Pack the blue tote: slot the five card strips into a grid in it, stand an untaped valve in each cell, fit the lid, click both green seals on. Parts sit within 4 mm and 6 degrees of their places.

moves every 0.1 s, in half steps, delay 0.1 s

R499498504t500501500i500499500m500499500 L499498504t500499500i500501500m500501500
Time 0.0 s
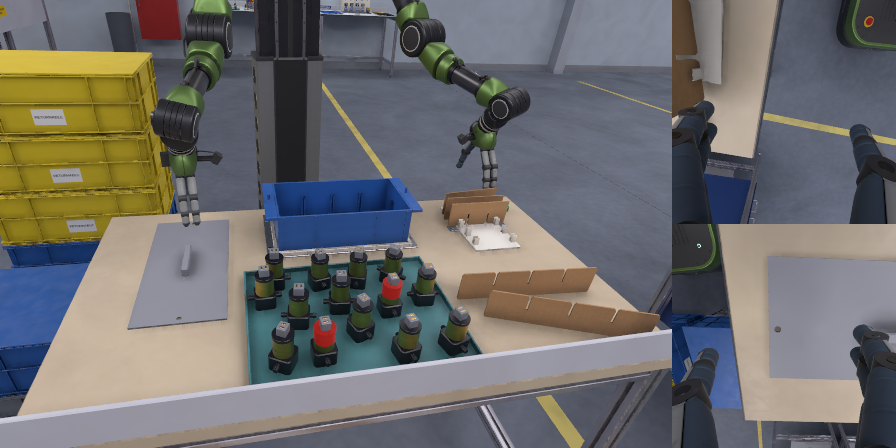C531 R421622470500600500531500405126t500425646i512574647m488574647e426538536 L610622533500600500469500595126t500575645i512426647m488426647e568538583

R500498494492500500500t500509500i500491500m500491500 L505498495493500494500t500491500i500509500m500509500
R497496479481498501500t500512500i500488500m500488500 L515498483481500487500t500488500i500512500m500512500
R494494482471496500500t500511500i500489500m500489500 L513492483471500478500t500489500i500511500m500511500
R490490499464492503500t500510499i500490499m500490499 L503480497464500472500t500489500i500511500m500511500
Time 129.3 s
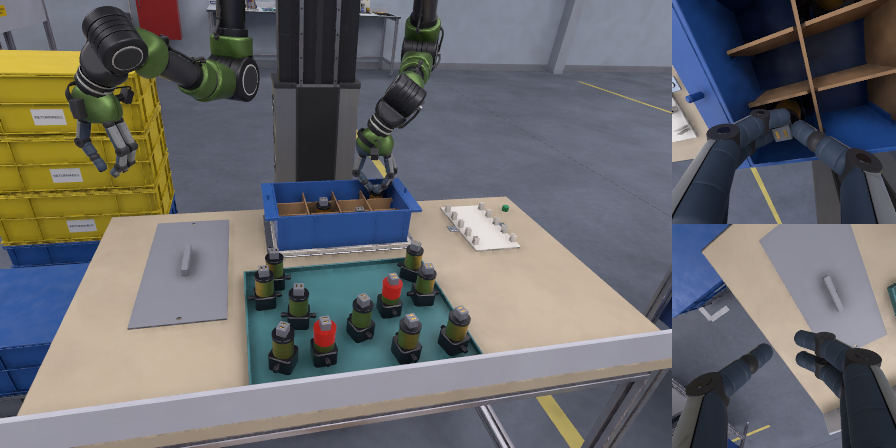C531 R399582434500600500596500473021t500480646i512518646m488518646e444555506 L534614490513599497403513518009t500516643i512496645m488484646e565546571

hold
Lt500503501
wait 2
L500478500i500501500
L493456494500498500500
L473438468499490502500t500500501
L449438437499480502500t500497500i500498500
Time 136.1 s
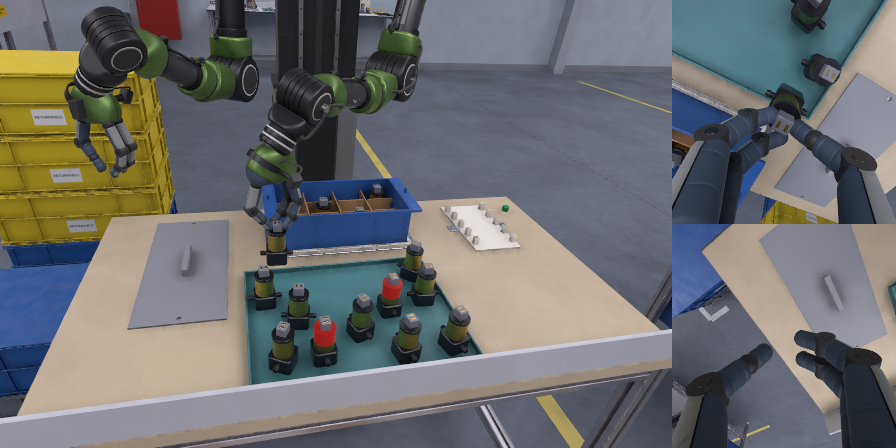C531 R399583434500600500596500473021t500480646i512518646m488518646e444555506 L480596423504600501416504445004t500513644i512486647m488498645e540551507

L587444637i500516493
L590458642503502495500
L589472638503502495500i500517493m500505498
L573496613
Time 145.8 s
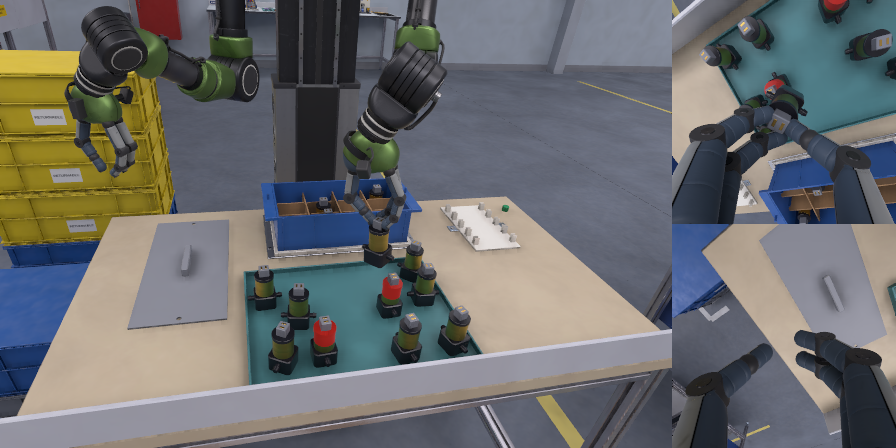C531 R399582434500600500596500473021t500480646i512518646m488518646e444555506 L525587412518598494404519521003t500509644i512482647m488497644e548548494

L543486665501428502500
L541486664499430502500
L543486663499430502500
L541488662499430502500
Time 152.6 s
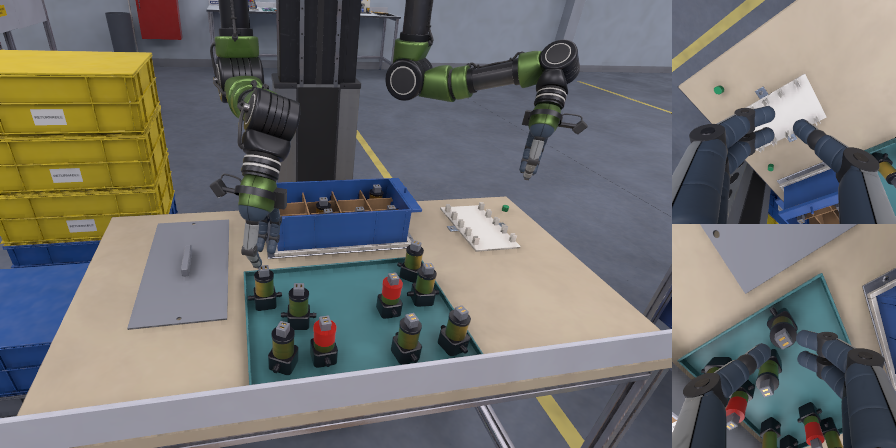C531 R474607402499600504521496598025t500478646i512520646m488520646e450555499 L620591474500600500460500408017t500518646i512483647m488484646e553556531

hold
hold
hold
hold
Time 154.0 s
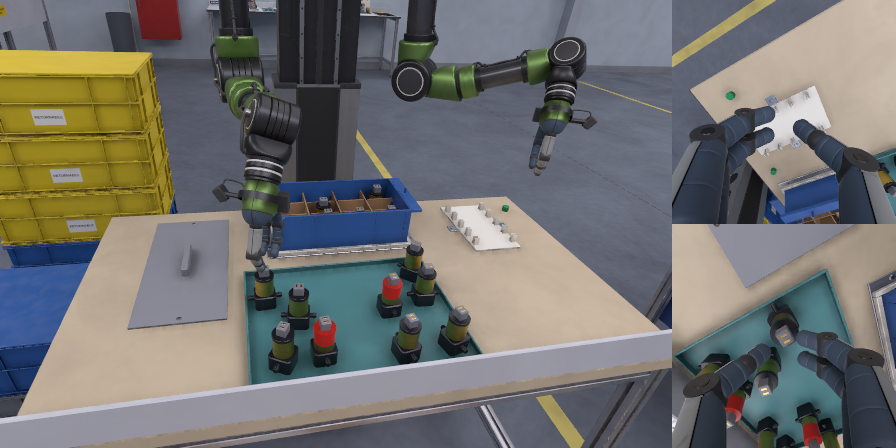C531 R475610402500600504519496598025t500478646i512520646m488520646e450555499 L625590477500600500464500407017t500518646i512483647m488484646e556556530

R499532502
R499528502
R498518501
hold
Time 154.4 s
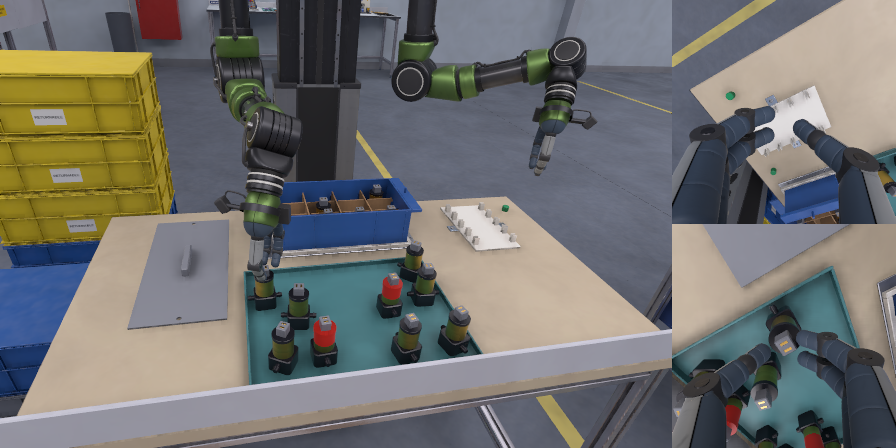C531 R475614402500600504519496598025t500478646i512520646m488520646e450555499 L625590477500600500464500407017t500518646i512483647m488484646e556556530

hold
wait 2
Rt500505500i500496500m500496500
hold
Rt500505500i500496500m500496500
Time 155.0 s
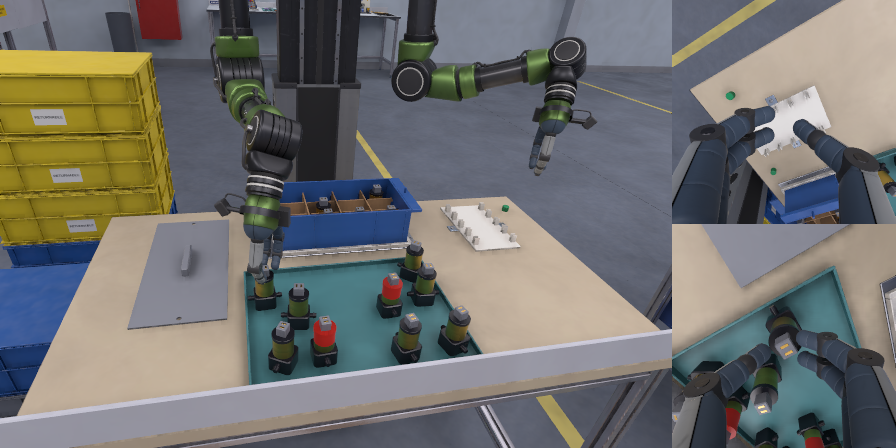C531 R475615402500600504519496598021t500480646i512519646m488519646e450555499 L625591477500600500464500407017t500518646i512483647m488484646e556556530

Rt500506500i500495500m500495500
Rt500505500
Rt500506500i500495500m500495500
Rt500501500i500500499m500495500
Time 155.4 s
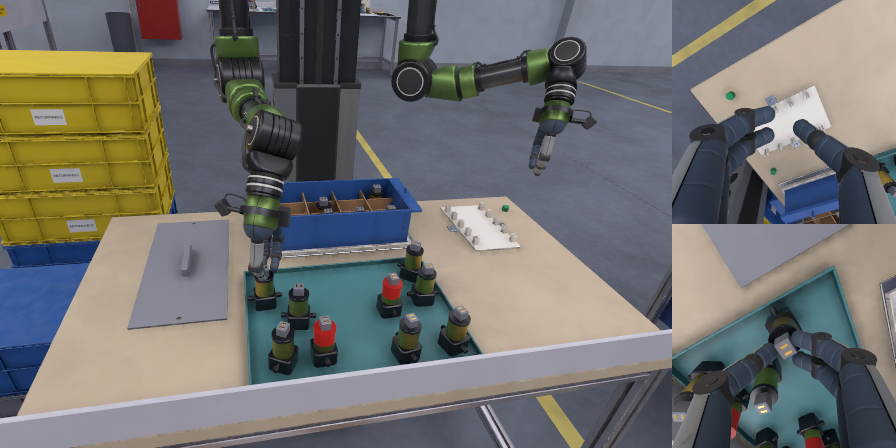C531 R475615402500600504519496598012t500486646i512515647m488514646e450555499 L625591477500600500464500407017t500518646i512483647m488484646e556556530

Rt500500499i500500499m500495500
Rm500495500
Rm500495500
Rm500495500
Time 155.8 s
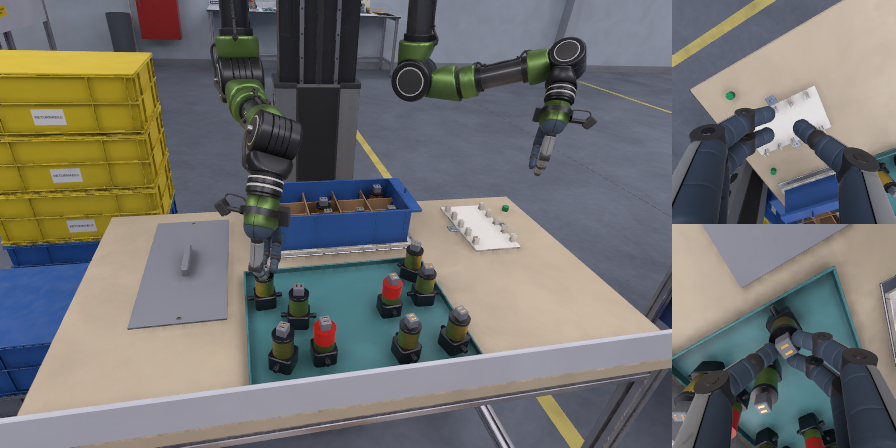C531 R475615402500600504519496598010t500486646i512516646m488509647e450555499 L625591477500600500464500407017t500518646i512483647m488484646e556556530

Rt500504499i500497500m500498499
Rt500509497i500494498m500495497
Rt500508497m500496497
R499484502t500508497i500493498m500496498
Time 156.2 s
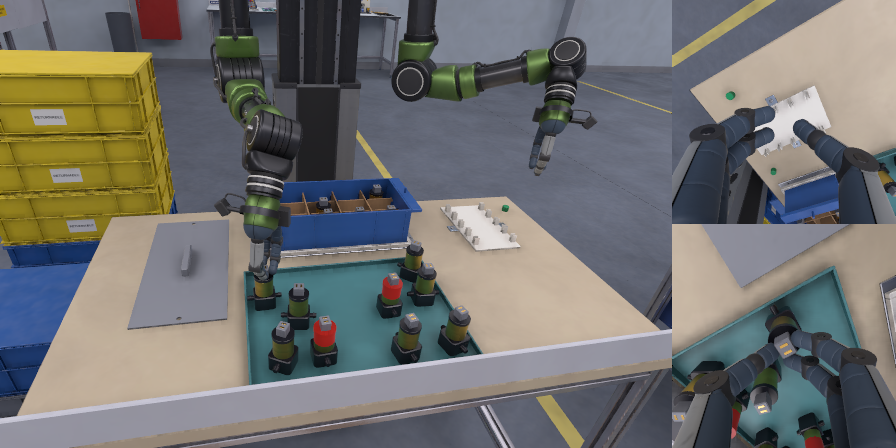C531 R475615402500600504519496598004t500488645i512515646m488505645e450555499 L625591477500600500464500407017t500518646i512483647m488484646e556556530

R499458502i500492497
R500424515t500508497i500490497
R502392538502500501500t500508497i500489496m500496499
R506384576t500509496
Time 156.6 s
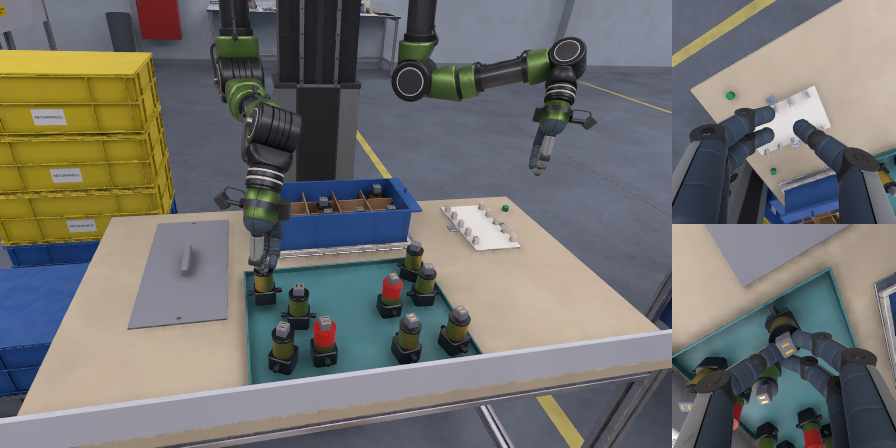C531 R475608403500600504519496598003t500490644i512516647m488504645e450555500 L625591477500600500464500407017t500518646i512483647m488484646e556556530

R513398615504500499500t500510495i500488495m500495498
R515422645t500511495i500487495
R517442662504500499500t500511495i500486495m500495498
R516454670504500499500t500512495i500485494
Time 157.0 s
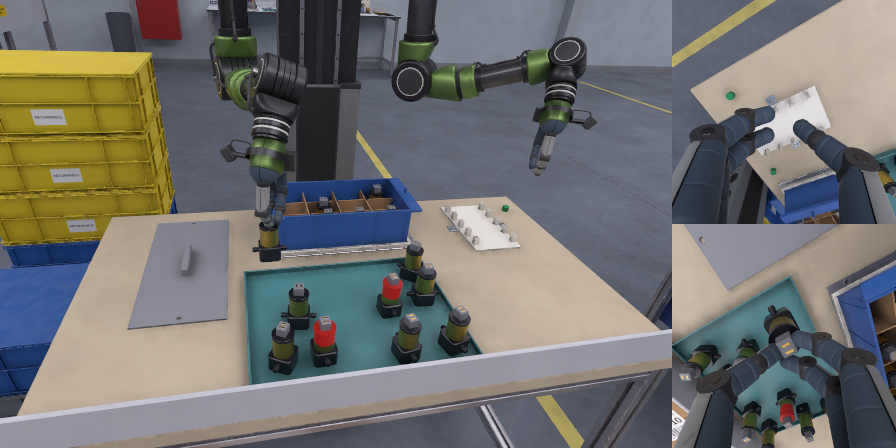C531 R478593420500600505519495598002t500490644i512516647m488503645e444556513 L625591477500600500464500407017t500518646i512483647m488484646e556556530

R516460672506500500500
R516464672t500513494i500484493m500494497
R516472670506500500500
R514490649
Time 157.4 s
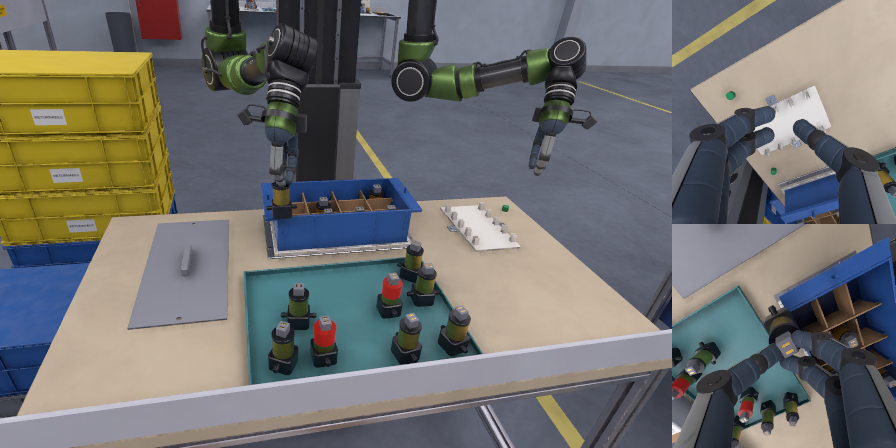C531 R480587443500600506519494598001t500490644i512515646m488502645e436554525 L625590477500600500464500407017t500518646i512483647m488484646e556556530

R509518614
R504532571
R500528537
Ri500483493m500496498
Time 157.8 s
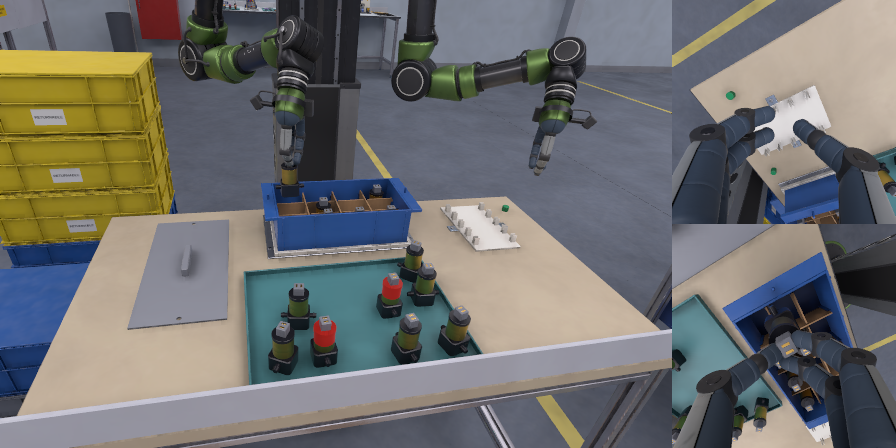C531 R482588464500600508519492598001t500490644i512515646m488502644e420550531 L625590477500600500464500407017t500518646i512483647m488484646e556556530

hold
hold
R499500502
hold
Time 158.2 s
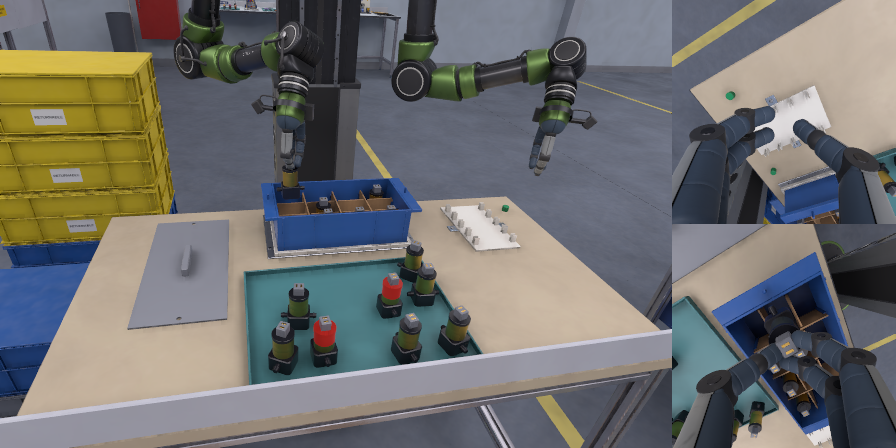C531 R482590465500600509519491598001t500490644i512515646m488502644e420549531 L625590477500600500464500407017t500518646i512483647m488484646e556556530

hold
R501518502
R504536501500502500500
R502558501
R502572501
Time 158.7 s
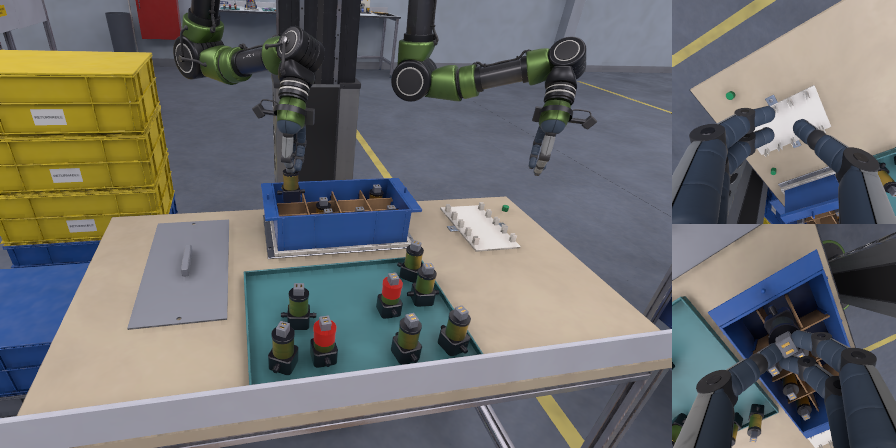C531 R483593465500600509519491598001t500490644i512515646m488502644e420549531 L625590477500600500464500407017t500518646i512483647m488484646e556556530

R499580502
R499582504
R497576503i500482492m500497499
R498566501
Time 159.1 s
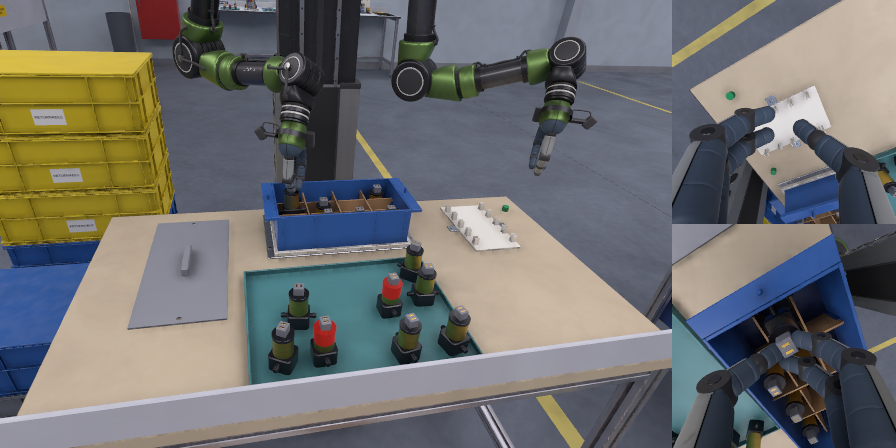C531 R483607465500600509520491598001t500490644i512515646m488502645e419549532 L625590477500600500464500407017t500518646i512483647m488484646e556556530

R498550501500500500500
R499534502
R499520502
hold
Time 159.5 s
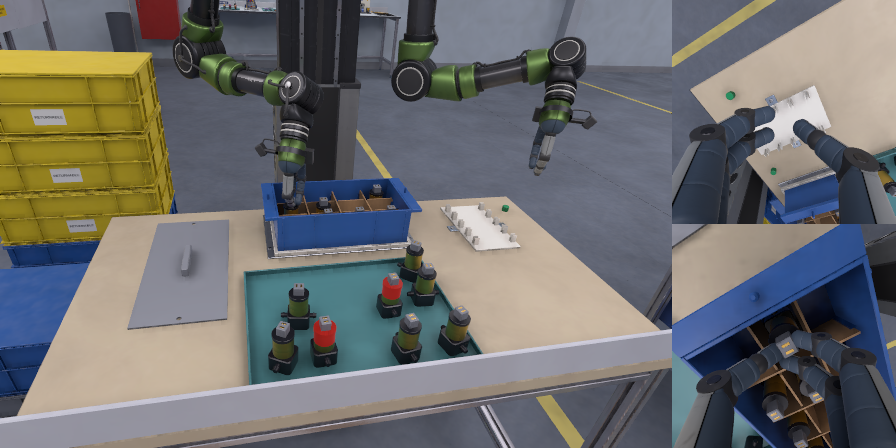C531 R483614465500600509520491598001t500490644i512515646m488502645e419549531 L625590477500600500464500407017t500518646i512483647m488484646e556556530

hold
hold
Rt500510496i500486494m500498499
Rt500503499i500495499m500499500
Rt500499500i500501500m500501500
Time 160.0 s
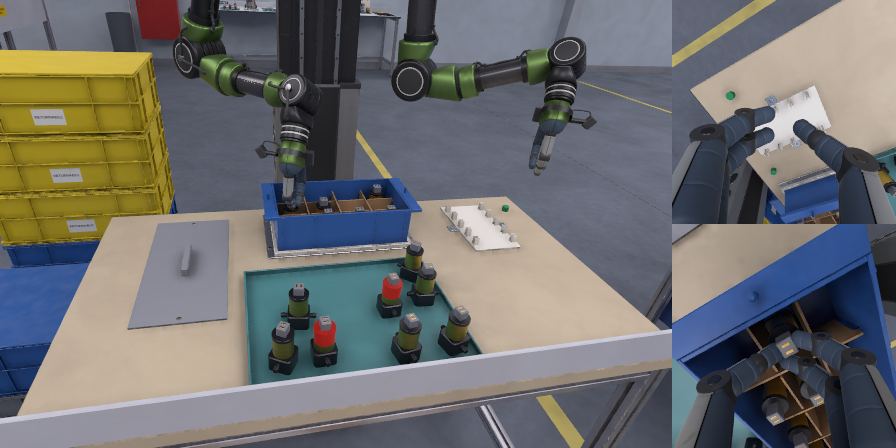C531 R483614465500600509520491598001t500490644i512515646m488502645e419549531 L625590477500600500464500407017t500518646i512483647m488484646e556556530

Rt500498500i500502500m500502500
Rt500497500i500503500m500504500
Rt500496500i500504500m500505500
Rt500490501i500507500m500517501
Rt500488501i500504500
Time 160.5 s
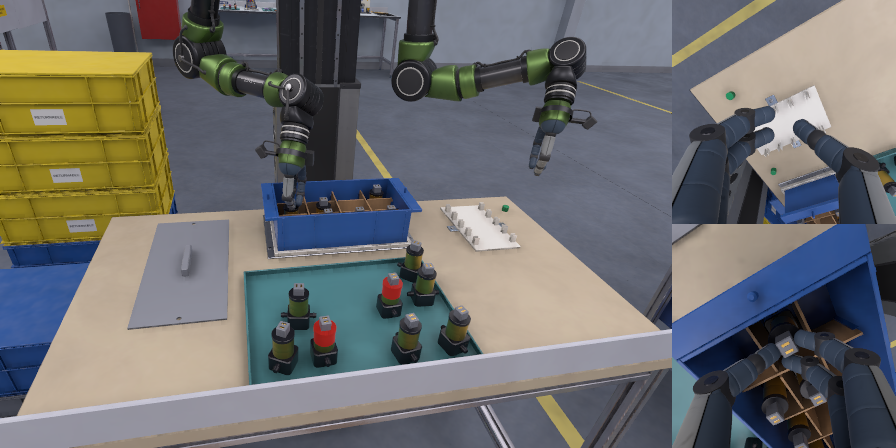C531 R483614465500600509520491598007t500487644i512519647m488505645e419549531 L625591477500600500464500407017t500518646i512483647m488484646e556556530

Rt500488502i500500499
Rt500493501i500498500m500505501
Rt500500501
Rt500503500
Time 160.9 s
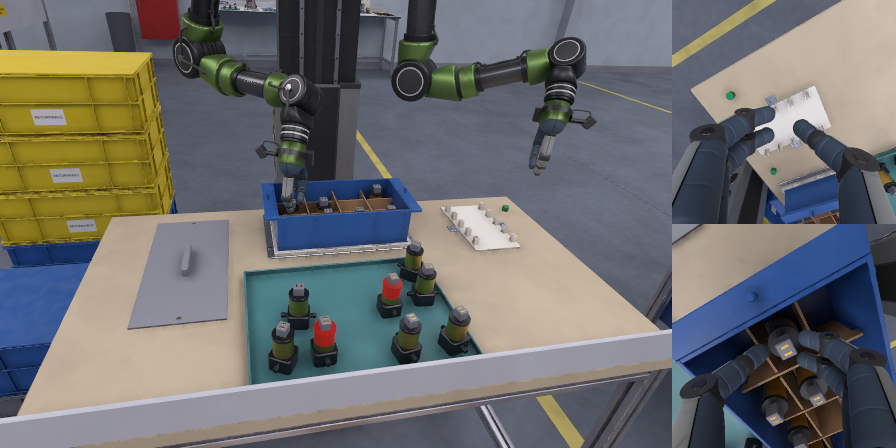C531 R483614465500600509520491598029t500475646i512522646m488520646e419549531 L625590477500600500464500407017t500518646i512483647m488484646e556556530

Ri500499500
hold
hold
R499474496
R500452484500502500500
